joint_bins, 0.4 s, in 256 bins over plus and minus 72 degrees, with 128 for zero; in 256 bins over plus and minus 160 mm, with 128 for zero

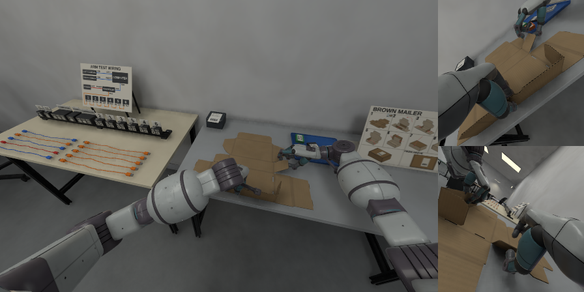R joints 69 29 -33 55 112 -78 -87, 825 -174 47, 5 54 -84, 8 84 54, 21, tips 24 29 133, 25 87 135, 8 54 93. L joints 53 30 -50 121 15 -89 49, 616 30 46, 0 0 -100, -99 14 0, 0, tips 22 -40 152, 29 -58 153, 7 -56 150. Torso joints 467. Base. Camera 202 20 655, 73 18 -66, 24 -97 0

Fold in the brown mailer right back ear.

130 128 119 139 120 137 141 46 128 128 128 128 128 128 128 128 128 128 128 128 128 128 128 128 0 128 128 128 128 128 128 128 128 128 129 128 128 128
